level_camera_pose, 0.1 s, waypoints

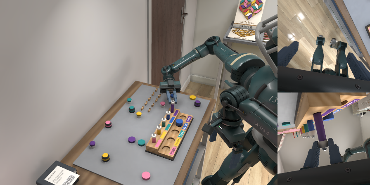R 158 799 1091, 6 31 -95, 100 2 7, 21. L 254 626 579, 0 100 0, -28 0 96, 110. Base. Camera 913, -1 56 83, 100 3 0
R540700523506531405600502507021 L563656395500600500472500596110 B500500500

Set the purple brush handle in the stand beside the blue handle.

R539701523505531405600502506000 L564656395
